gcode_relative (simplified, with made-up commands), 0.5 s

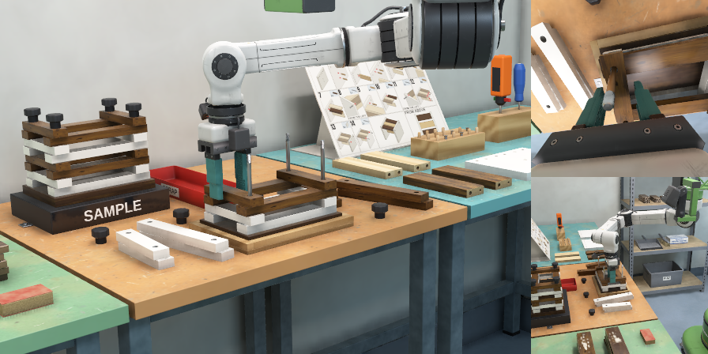R 770 116 891, -1 0 -100, 12 -99 0, 48. Base. Camera -577 856 1280, 83 -50 -23, -52 -85 -3

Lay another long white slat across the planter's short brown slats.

G91 G1 X0.9 Y5.0 Z60.4 A0.0 B0.1 C1.0 S47.9
